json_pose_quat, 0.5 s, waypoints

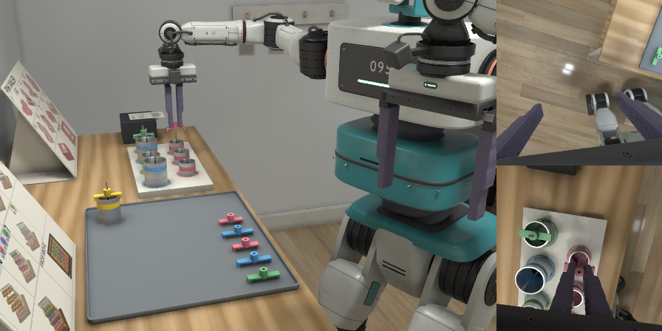R 148 -708 913, 0 0 -100, -91 41 0, 15. L 362 247 1056, 0 0 -100, 0 -100 0, 128. Base. Camera 991 607 1351, -61 -71 -35, -76 65 -1
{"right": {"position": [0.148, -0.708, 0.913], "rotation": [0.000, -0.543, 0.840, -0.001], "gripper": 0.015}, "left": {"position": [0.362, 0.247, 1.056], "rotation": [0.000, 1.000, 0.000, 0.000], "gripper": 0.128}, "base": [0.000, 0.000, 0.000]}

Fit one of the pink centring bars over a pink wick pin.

{"right": {"position": [0.148, -0.708, 0.878], "rotation": [0.001, -0.543, 0.840, -0.002], "gripper": 0.008}}
